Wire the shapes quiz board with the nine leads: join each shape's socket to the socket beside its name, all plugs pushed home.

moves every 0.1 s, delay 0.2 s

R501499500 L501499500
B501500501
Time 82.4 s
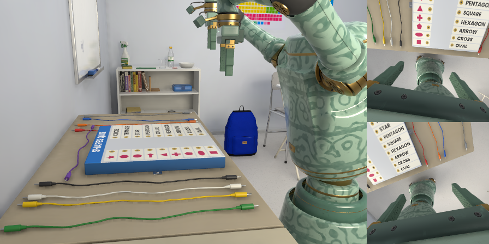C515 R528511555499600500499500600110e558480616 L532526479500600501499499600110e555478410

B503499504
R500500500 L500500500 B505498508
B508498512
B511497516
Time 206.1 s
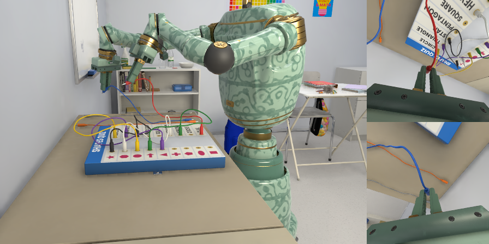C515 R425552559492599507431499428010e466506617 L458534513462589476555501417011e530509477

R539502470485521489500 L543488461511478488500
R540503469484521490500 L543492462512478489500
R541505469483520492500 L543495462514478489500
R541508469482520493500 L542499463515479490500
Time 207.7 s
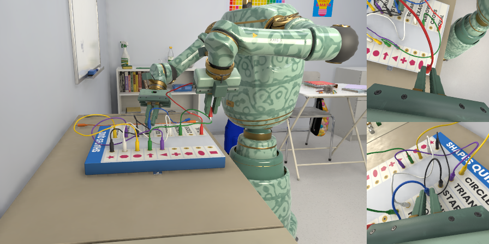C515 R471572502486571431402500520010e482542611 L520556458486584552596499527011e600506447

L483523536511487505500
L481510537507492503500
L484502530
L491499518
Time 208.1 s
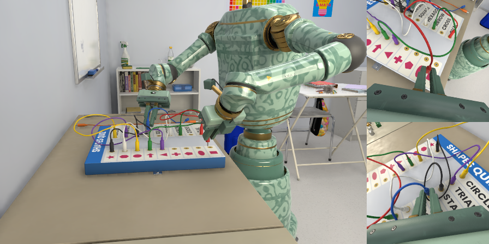C515 R471572501486571431402500520010e482542611 L516572468468572562588499548011e602511448

hold
hold
hold
hold
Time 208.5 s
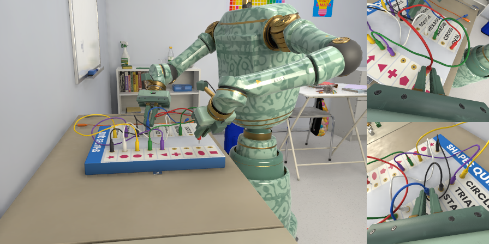C515 R471572501486571431402500520010e482542611 L512572473466571562587499549011e600512448

R500502501 L499503500
R500505501 L498507499
R500507501 L499508499
R500506501 L500507500
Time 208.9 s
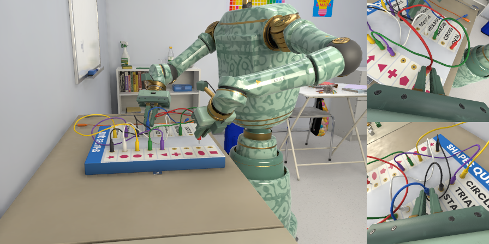C515 R470573502486571431402500520010e482542612 L512573473466571562588499548011e600513448

R501505500 L500506501
R501505500 L500505500
hold
hold
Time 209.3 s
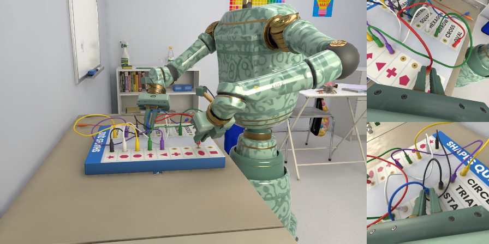C515 R470576502486570430402500520010e483543612 L512576473466571562588499548011e599514449

hold
R500506501 L500506500
R500511501 L500510501
R500512500 L500511501
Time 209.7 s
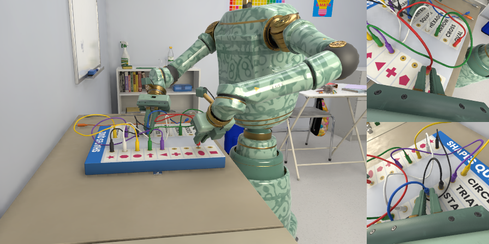C515 R470576502486570430402500520010e483544612 L512576473466571562588499548011e599515449

R500513500 L500512501
R500512500 L500509501
L500508501499500499500
R500504500 L500503501
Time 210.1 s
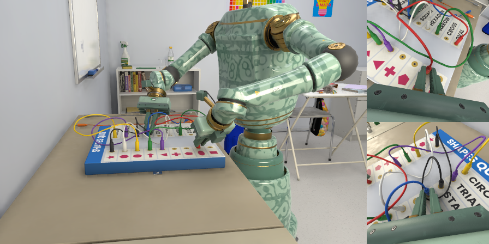C515 R470578502485569429402500520010e484545612 L512579473465570562587500549011e598516449

R500500500 L500499501
L500500501
R500502501 L500502501
R500503501
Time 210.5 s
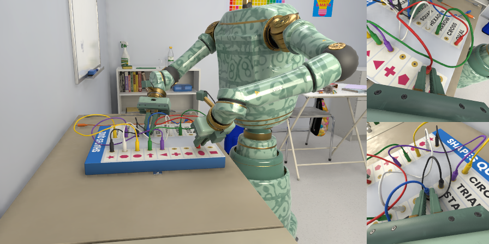C515 R470578502486570430402500520010e484545612 L512579473466571562587500549010e599515449

hold
hold
R500503500501500500512 L500503501500500500511
hold
hold
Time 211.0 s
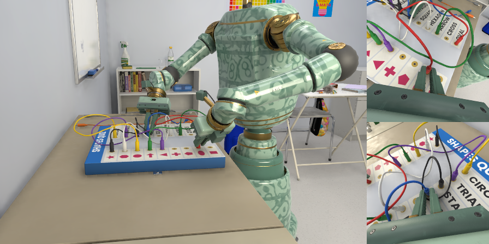C515 R470578502486570430402500520010e484545612 L512579473466571562587500549010e599515449

L500499500
R502495505 L503493496
R503487513 L507484488
R500477520 L509470487498497499500
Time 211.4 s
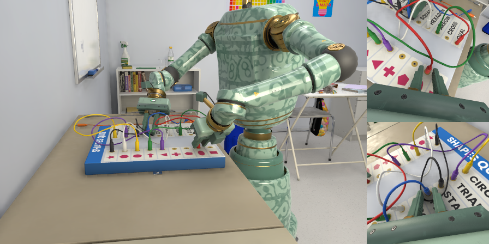C515 R471579502486570430402500520022e484545613 L512579473466571562587500549021e599515449

R495468526 L508456492495492497500
R486464527 L505448500492487495500
R475463525 L502445507491484494500
R467469524500500499508 L499447513491482492508
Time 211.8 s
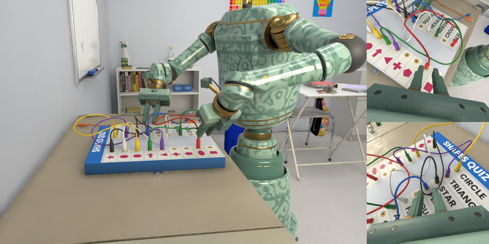C515 R469568511486570430402500520022e478541622 L515564469463575555583500556021e607505448

R461477527 L497448517490480490500
R459487528 L493453522491479489500
R460495527 L489461527492478489500e462498494
R466500523 L485470532493479488500
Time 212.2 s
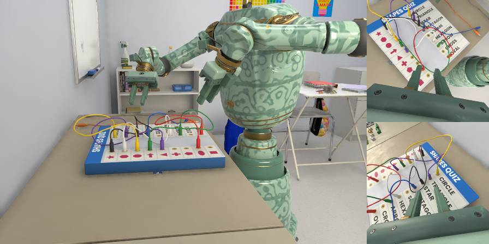C515 R454556523486570430402500520030e472533631 L515540475461586532563500577029e606500448

R473500519 L484478538493479487500
R483500512 L487485544495478487500
R493499505 L492489549496478487500
R499499501 L499493552497478486500
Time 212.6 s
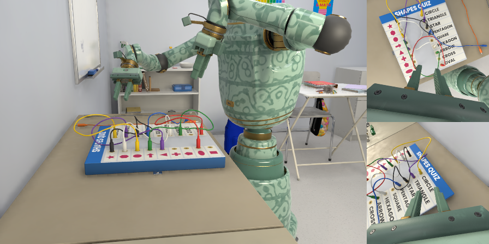C515 R440555532486570430402500520030e471531637 L508528490471595511536500593029e579496447

L506497552497478486500
L508500550499478486500
L508502547501478486500
L506505545502478486500
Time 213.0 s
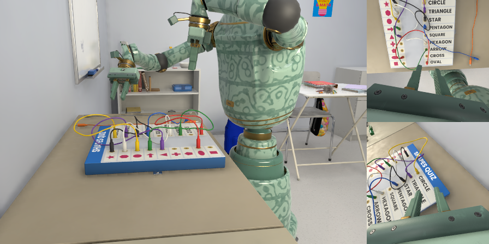C515 R439555532486570430402500520030e471531637 L508526513490600499503501600029e554481457

L502509545504478486500
L499512545505478486500
L498514543506478487500
L498518542507478488500e477515520
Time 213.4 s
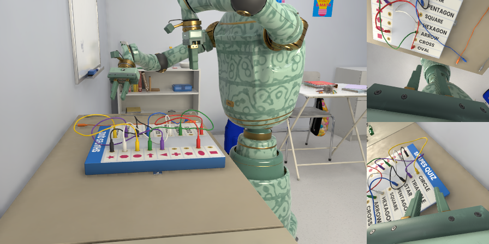C515 R439555532486570430402500520030e471531637 L509529533512599503470501595029e538474471

L498522542508478488500e480524515
L497526541510478489500
L497530540511478490500
L497534539511477490500
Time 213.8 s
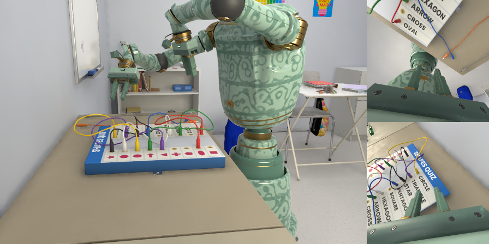C515 R439555532486570430402500520030e471531637 L508537552528594518441502581029e528482479

L497537538512477491500
L497541538513478492500
L497544538513478494500
L497545537513479495500
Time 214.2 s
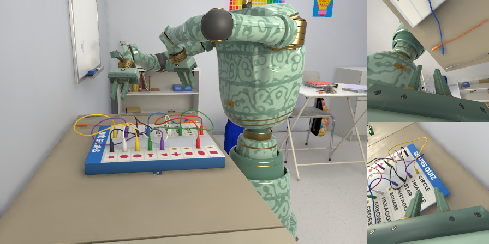C515 R439555532486570430402500520030e471531637 L506553569531585542418501557029e525500483

L498544535512481496500
L498541528510485498500
L498534516507491499500
L499523507503495500500
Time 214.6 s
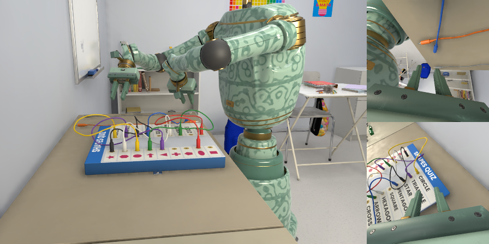C515 R439555532486570430402500520030e471531637 L505573584523574564405501532029e526520487

hold
hold
L500500500
hold
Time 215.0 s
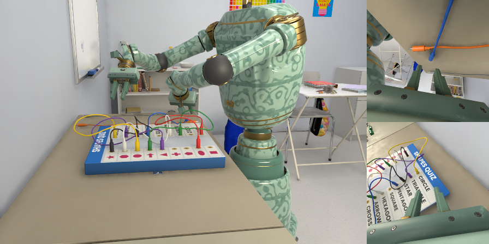C515 R439555532486570430402500520030e471531637 L505581587519571568404501526029e528525488

hold
L498509498501499500500
L497518496501498500500
L498519497
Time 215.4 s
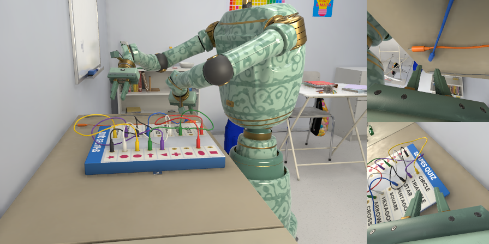C515 R439555532486570430402500520030e471531637 L504581587518571568403500526029e529526488

L499516499
L501509500
hold
L501501500
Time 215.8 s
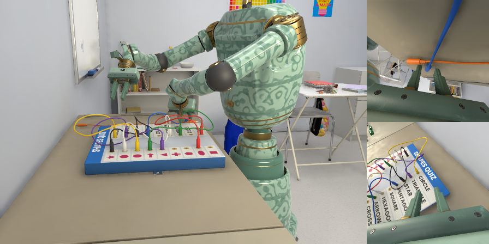C515 R439555532486570430402500520030e471531637 L503589586517570569403500524029e530530488

L501501500500500500500
L501501500500500500470
hold
hold
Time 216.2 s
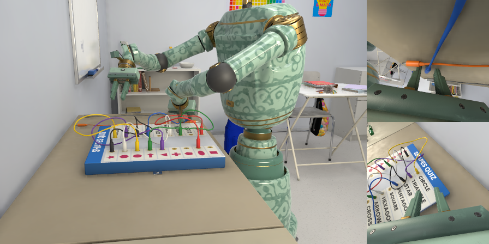C515 R439555532486570430402500520030e471531637 L503589586517570569403499524015e530531488

hold
L501499500
L501487499499501500500
L501472496498503501500
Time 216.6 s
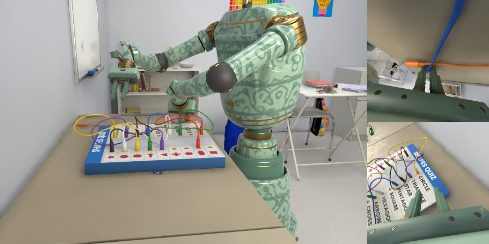C515 R439555532486570430402500520030e471531637 L503589586517570569403500524011e530530488

L500460485495509502500
L500453474492514502500
L500452467490518503500
L501453463490520505500
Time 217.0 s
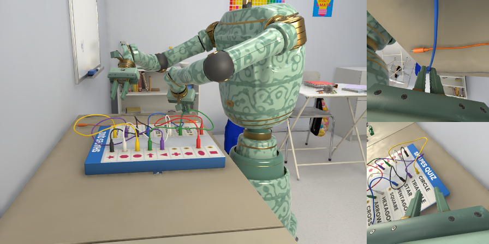C515 R439555532486570430402500520030e471531637 L504573579523576561407499536011e527517484

L501453461490521506500
L501455460489522507500
L501458459489523508500
L501462458490524509500
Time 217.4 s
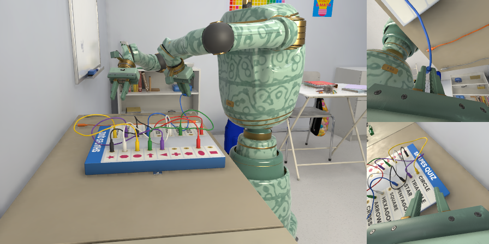C515 R439555532486570430402500520030e471531637 L504553563530587540422499563011e526496480

L502467458491523510500
L502470457492523511500
L501474456493523511500e519483482
L501478454494523511500
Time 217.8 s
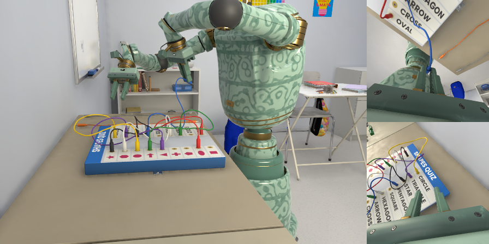C515 R439555532486570430402500520030e471531637 L505538544525595517449499586011e532481475

L501482453495523512500
L501486452496523513500
L502489452497523513500
L502492452498523513500
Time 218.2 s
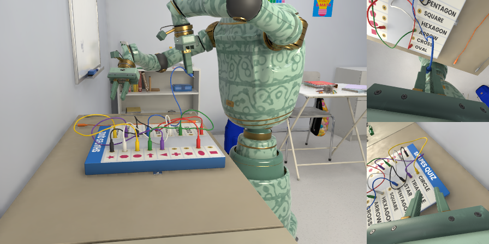C515 R439555532486570430402500520030e471531637 L506529523510599503481499598010e544479464

L501495452500522513500
L501498452501522513500e546530473
L502501452502522513500
L502503451503522513500
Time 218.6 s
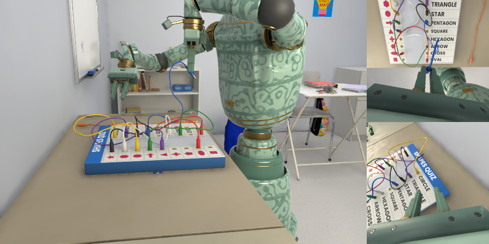C515 R439555532486570430402500520030e471531637 L506527502490599503516499599010e563488452

L502505451505522513500
L502508452506522512500
L501513452506522511500
L501519453507523511500
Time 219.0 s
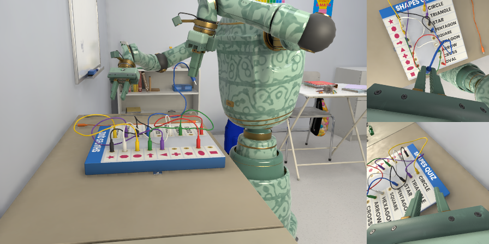C515 R439555532486570430402500520030e471531637 L507529480474595516548498588010e587500446

L502528459508523511500
L501537464509522510500
L500545472510521509500
L500552480510521508500
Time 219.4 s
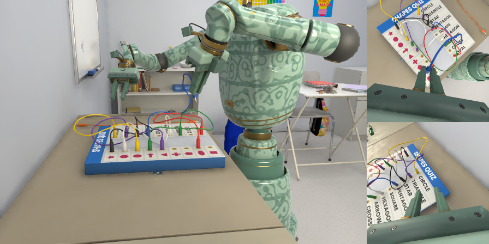C515 R439555532486570430402500520030e471531637 L508542461468587538575499566010e597505447

L499555489510520507500
L497553501509519505500
L493540523508517504500
L488523541507514503500
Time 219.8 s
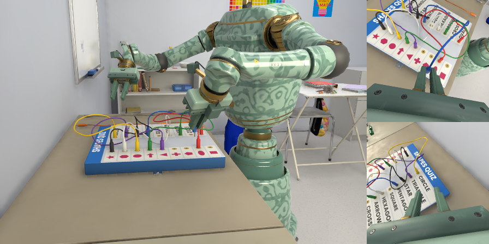C515 R439555532486571431402500520030e471531637 L508565454474576559591500541010e589517449

L489509541504508501500
L492502532
L496499517
hold
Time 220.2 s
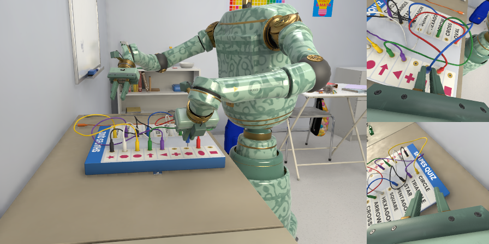C515 R439555532486570430402500520030e471531637 L503572470480571567596499529010e584523451

L500499501
hold
hold
hold
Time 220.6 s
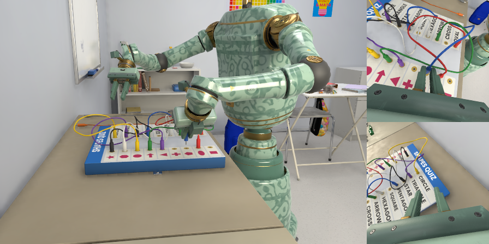C515 R439555532486570430402500520030e471531637 L503572471480571567596499529010e584524451

L501503501
L501507502
L501507501
L501506500
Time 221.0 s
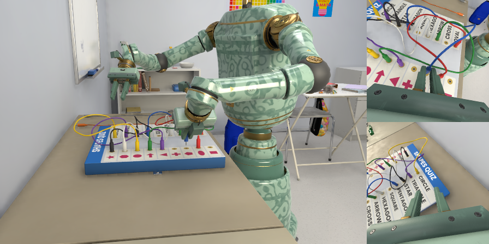C515 R439555532486570430402500520030e471531637 L503573472480571567596499529010e584524452

L501506500
L500505500
L500503501
hold
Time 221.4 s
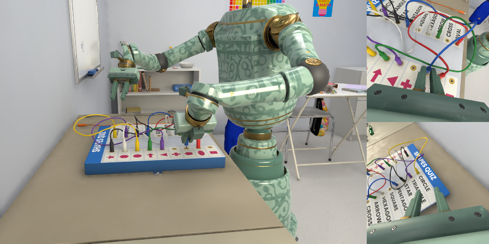C515 R439555532486570430402500520030e471531637 L503576472480571567596499529010e584525452

hold
L500506501
L500511501
L500512501
L500513501
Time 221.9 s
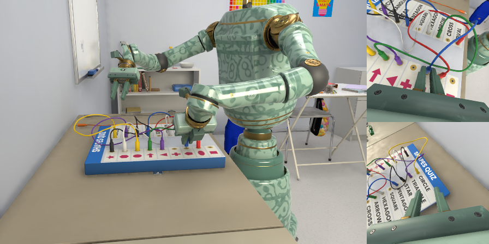C515 R439555532486570430402500520030e471531637 L503577472480571568596500529010e583526452

L500513501
hold
L501504501
L501499501
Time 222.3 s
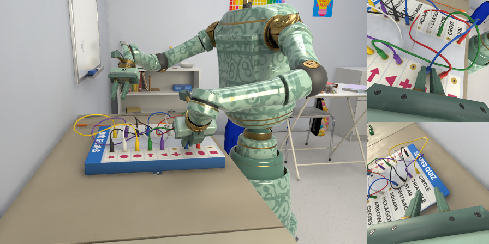C515 R439555532486570430402500520030e471531637 L503578472480570568596500529010e583527453

L500500501
L500502501
hold
hold
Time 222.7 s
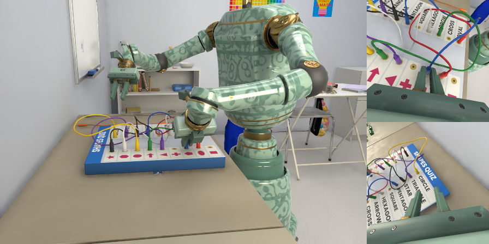C515 R439555532486570430402500520030e471531637 L503578472480571567596500529010e583527453

hold
L500503500500500500511
hold
L500501501
hold
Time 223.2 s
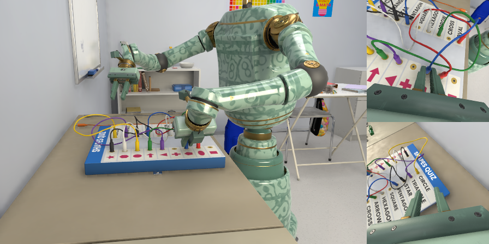C515 R439555532486570430402500520030e471531637 L503579472480571568596499529021e583527453

R507499505502502500500 L502494496
R518499512506505499500 L504485487
R530499519511508497500 L508472481500500501500
R538500523516512494500 L513460482e512475490
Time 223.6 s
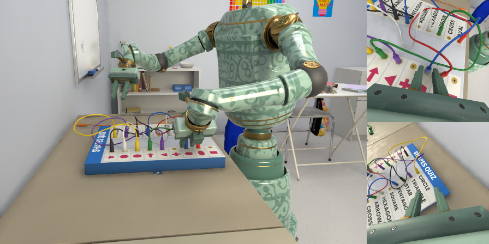C515 R441555534485572433403500523030e471530639 L503577470480571567596499529021e584525452

R540500525520515492500 L519455486e519473490
R537499524520516492500 L526460493
R535500523520516490500 L529471497500500499508
R533500522519516489500 L529486499
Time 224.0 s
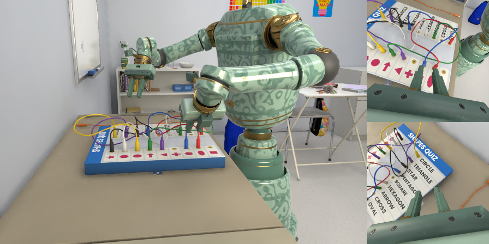C515 R457555544481588456409501541030e467522638 L510560463479571567596501529021e593515448

R532499521518517488500 L522497500501501500500
R531499520518517487500 L510500500
R530501520517516485500
R530502520516516484500
